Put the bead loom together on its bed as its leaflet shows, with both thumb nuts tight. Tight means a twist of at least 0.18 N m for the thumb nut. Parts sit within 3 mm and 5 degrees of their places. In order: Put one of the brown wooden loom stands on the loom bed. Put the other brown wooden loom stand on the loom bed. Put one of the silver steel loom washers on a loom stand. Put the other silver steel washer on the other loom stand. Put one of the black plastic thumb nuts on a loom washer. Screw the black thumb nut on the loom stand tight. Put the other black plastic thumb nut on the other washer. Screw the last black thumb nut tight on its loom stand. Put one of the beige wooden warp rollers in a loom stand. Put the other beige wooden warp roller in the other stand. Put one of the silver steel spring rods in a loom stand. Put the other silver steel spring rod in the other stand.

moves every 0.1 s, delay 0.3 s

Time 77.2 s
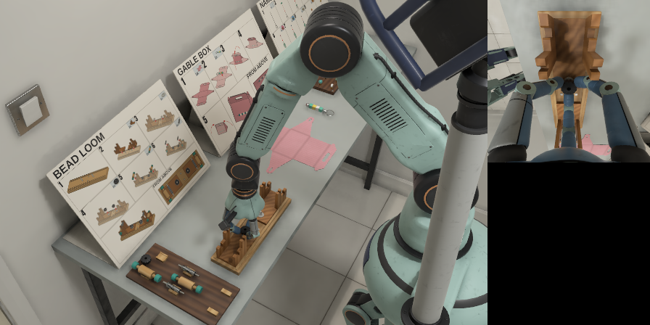C545 R502757447500600500451500587020t500482646i516509646m484509646e541617441

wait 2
Rt500506498i492496497m508495496
Rt500501500i499500500m501500500
Rt500498500i502501500m498501500
Rt500496500i504502500m497502500
Rt500490500i509505500m491505500
Rt500489500i509505500m490505500
Rt500493500i506504500m493504500
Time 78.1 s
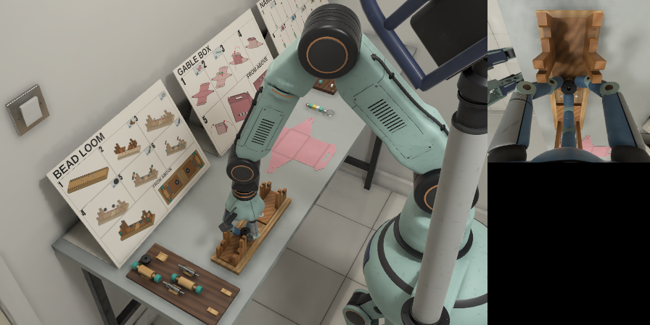C545 R502758447500600500451500587023t500481646i517510646m483510647e540617442

hold
R500500506499492500500
R501499518499477500500
R500499524500475500500m501500500
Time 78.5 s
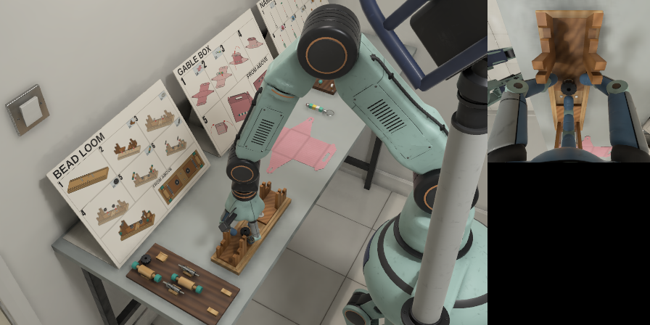C545 R502758447500600500451500587043t500470646i525515646m474515646e540618442

R496500521500487500500
R495500511
R498500498
R497500487
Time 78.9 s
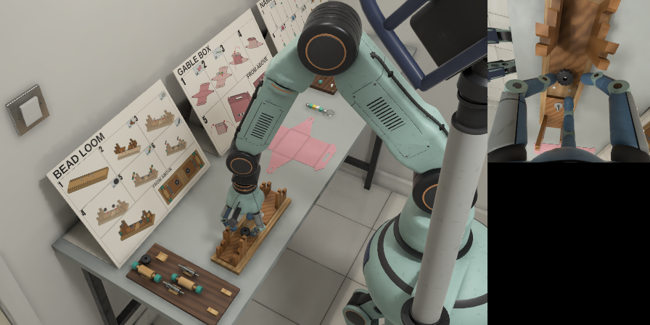C545 R502758453500600500431500573044t500470646i526515646m474515646e541618445

R492500482
R483500485
R473500492
R473501507t500508499
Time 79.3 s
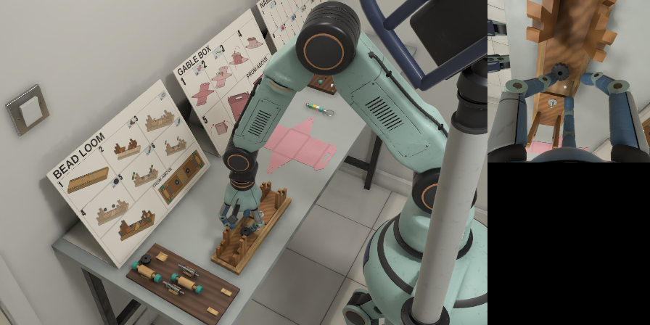C545 R501758454500600500429500570044t500470646i526515646m474515646e540618445

R481501525t500511498
R500501530t500511498
R521500523t500504499
R528499505t500499500
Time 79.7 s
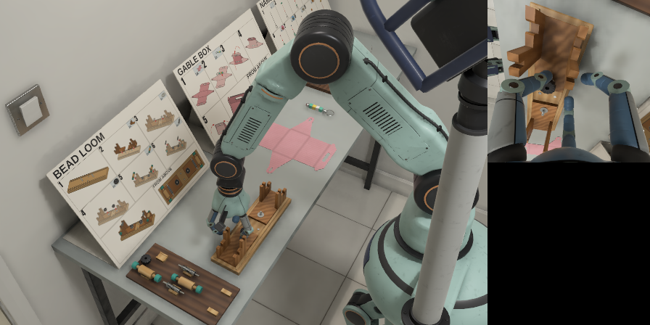C545 R493758450500600500429500571048t500463648i526515646m474515646e537621443

R521500485
R509500476t500497500
R496500477
R483500483t500498501
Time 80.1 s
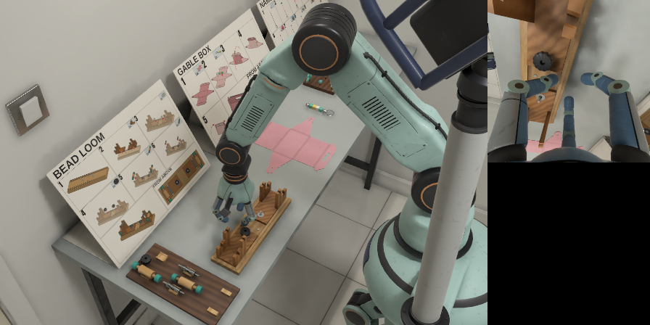C545 R497758460500600500429500571042t500473646i526515646m474515646e539620448

R473500492
R473501507t500507499
R481501525t500510498
R499501531t500512498
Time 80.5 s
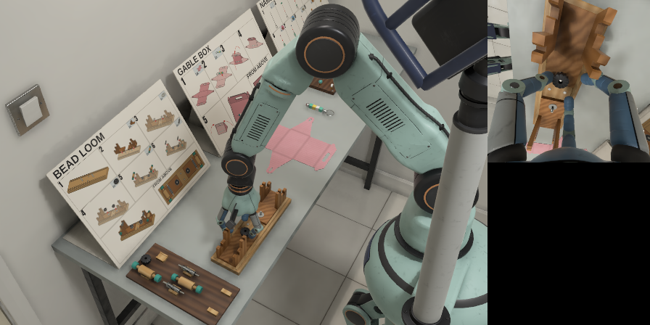C545 R500758451500600500429500570047t500465647i526515646m474515646e539619443

R521500524
R528499505t500501500
R522500485t500497500
R508500476
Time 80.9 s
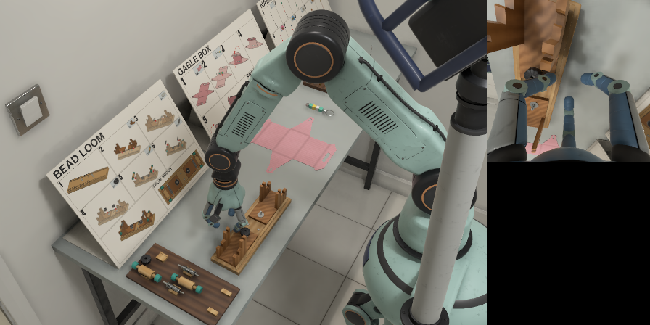C545 R492758457500600500429501571043t500471647i526515646m474515646e537622447

R495500477
R483500483
R473500492
R473501508t500507499
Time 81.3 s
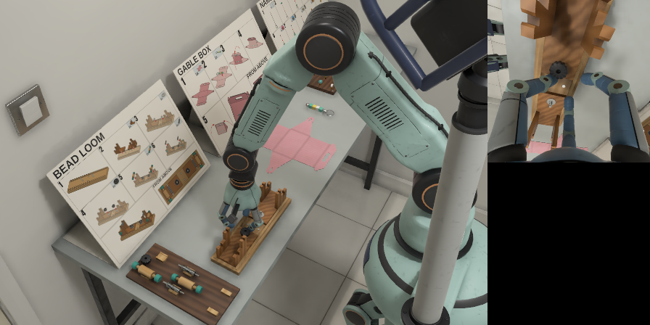C545 R501758454500600500429500570043t500471646i526515646m474515646e540619446

R481501525t500510498
R499501531t500511498
R521500523
R528499505t500500501
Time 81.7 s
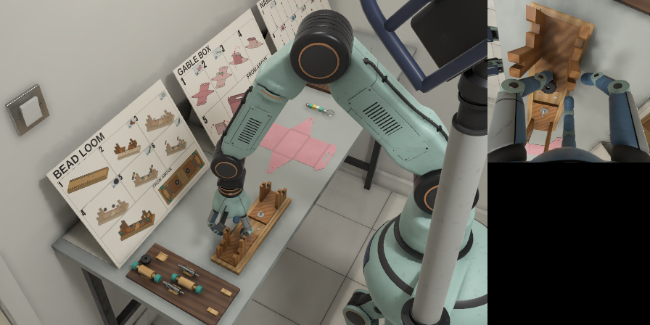C545 R493758450500600500429500571049t500463648i526515646m474515646e537621443

R521500485t500498500
R508500477t500497500
R496500477t500498500
R483500483
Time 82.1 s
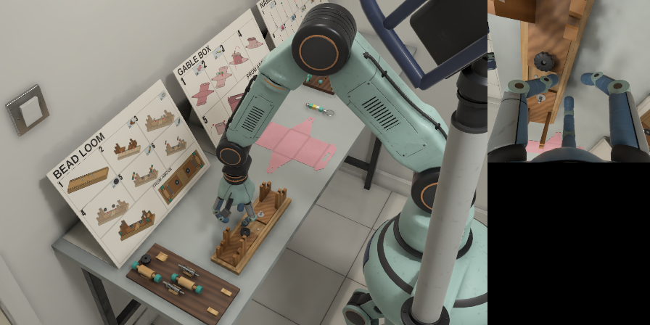C545 R498758459500600500429500571042t500473646i526515646m474515646e539620448

R472500492
R472501507t500507499
R481501525t500510498
R491501528t500511498
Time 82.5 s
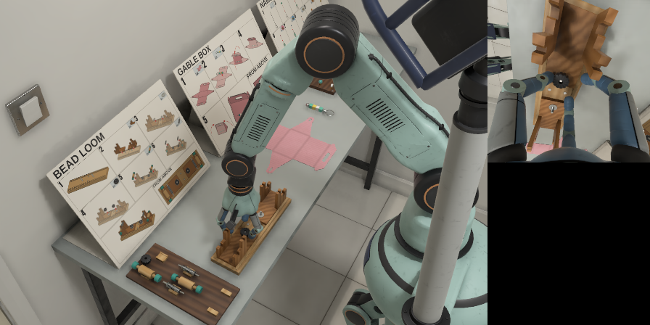C545 R499758450500600500429500570048t500464648i526515646m474515646e539619443

R497500516t500504499
Rt500499500
hold
R500500500
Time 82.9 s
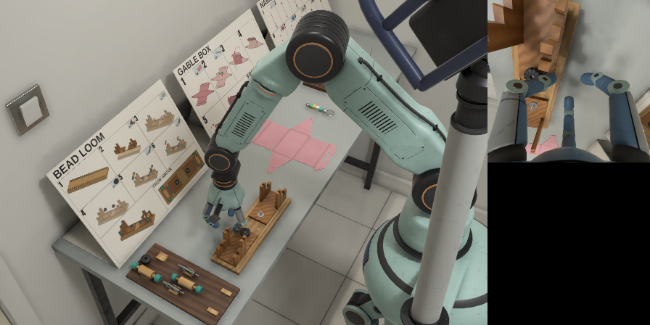C545 R491758457500600500429501571043t500471646i526515646m474515646e536623446

hold
hold
hold
R515500505
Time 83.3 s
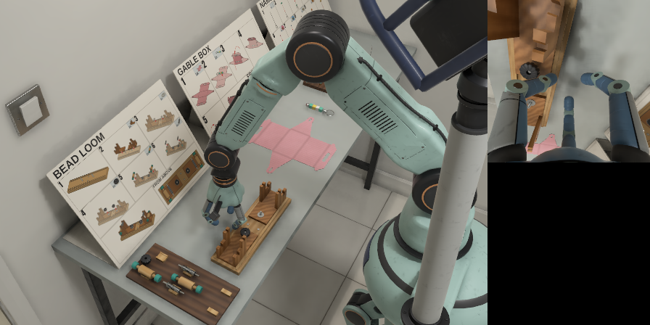C545 R490758457500600500429500571043t500471646i526515646m474515646e536623447

R529500507
R527499494
R516500479
R502500476501500500500
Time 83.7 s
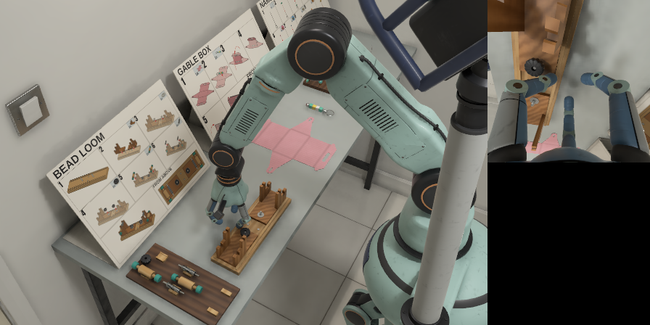C545 R493758458500600500429500571043t500471646i526515646m474515646e537622447

R490500479
R476500488t500501500
R471501499
R476501516t500509498
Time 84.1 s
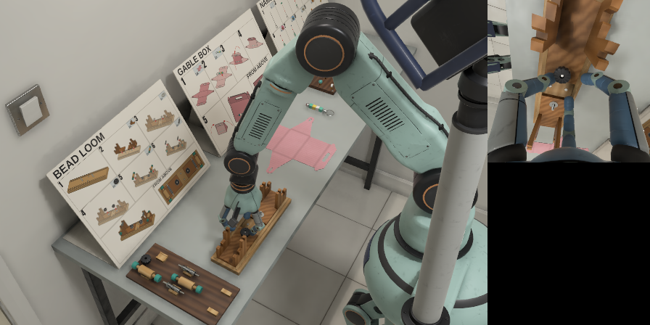C545 R501758452500600501429500570046t500467647i526515646m474515646e540619445

R489501530t500511498
R512500527
R528499513t500501500
R529499492t500498500
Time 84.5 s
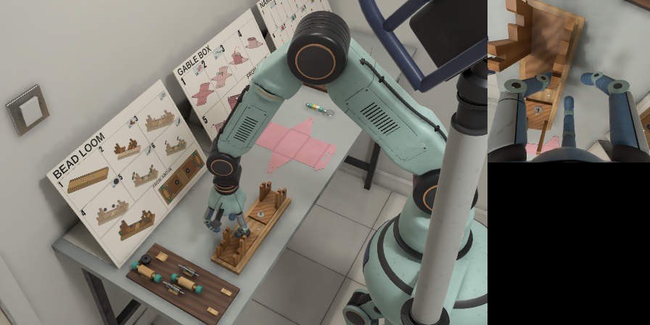C545 R491758454500600501429500571044t500469647i526515646m474515646e536622444

R520500477
R502500479
R486500489
R477501492
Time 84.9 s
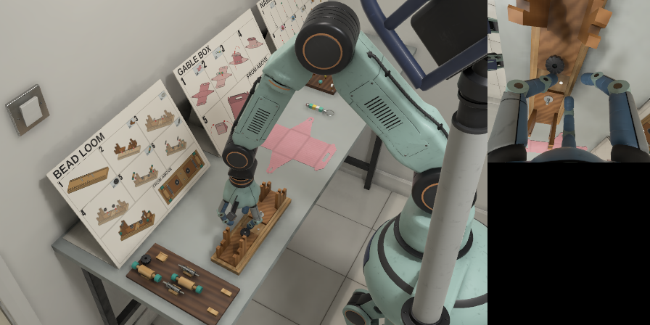C545 R500758457499600500429499571043t500472646i526515646m474515646e540619447

R474501493
R475501508t500511498
R483501526t500513498
R507500530t500512498
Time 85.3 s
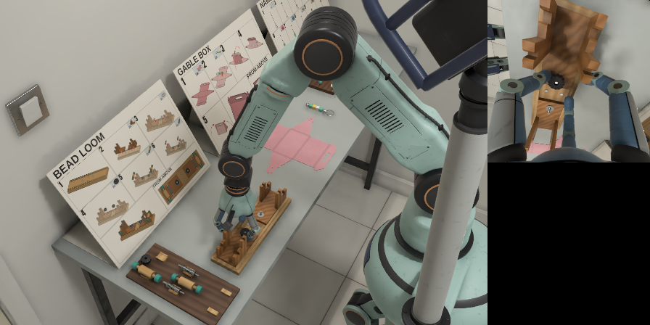C545 R497758450500600500429500571050t500460648i526515646m474515646e538620443

R529499519t500503499
R531499495t500498500
R520500478t500496501
R501500480
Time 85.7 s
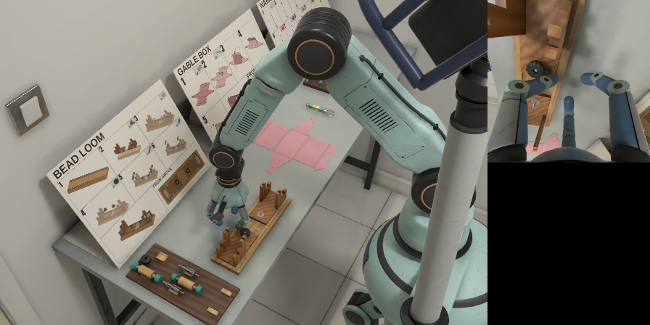C545 R495758459500600500429500571041t500474646i526515646m474515646e537622447

R485500489
R478500491
R474501493
R474501508t500511498
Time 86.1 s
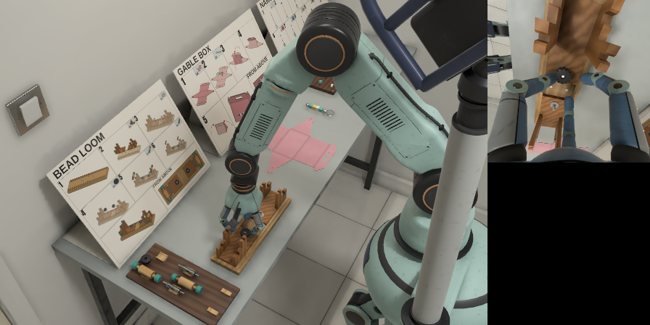C545 R502758453500600501429499571044t500470647i526515646m474515646e540618445

R482500525t500514497
R506500530t500516496
R530500524t500521495
R541501509t500525494
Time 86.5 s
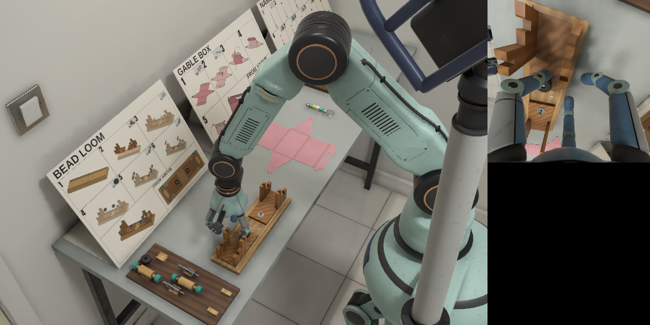C545 R492758452500600500430500571052t500458649i526515646m474515646e536621443

R501499505500498500500t500519494i504502500m495502500 B500500500
R499499505500496500500t500519494
Rt500509496m496502500
Rt500493502
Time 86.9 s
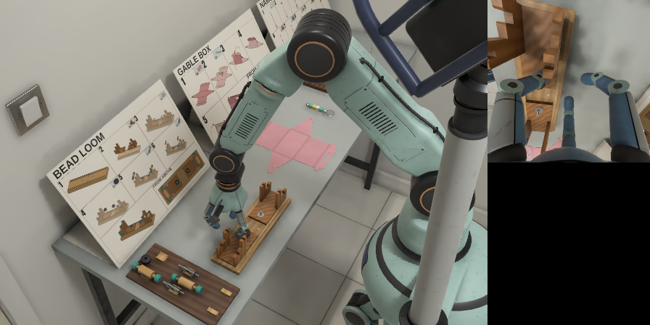C545 R492758454497600499437498578050t500460648i526515646m474515646e538621446

Rt500489503
R502495499500499499500t500490503
R505487498499501500500
R511487493497505501500
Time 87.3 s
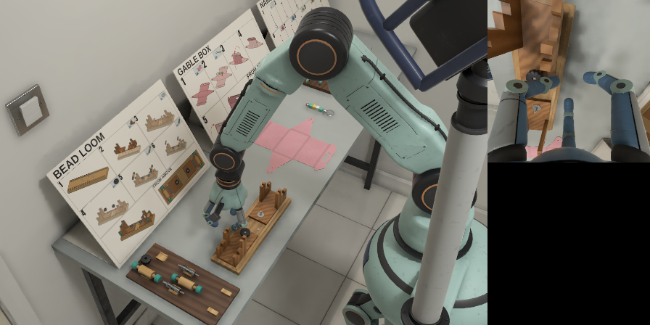C545 R491758455497600499434498575048t500473644i530517646m470517646e537621446

R521494487495510501500
R524500486494512500500
R521502488494510500500
R514501492496507500500
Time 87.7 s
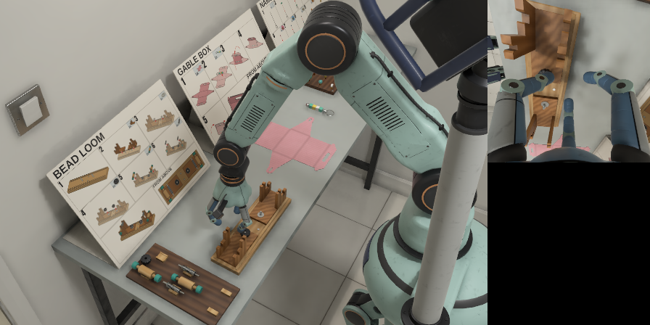C545 R495754452496600496438500579053t500466646i530517646m470517646e540618445

hold
R501500499
hold
hold
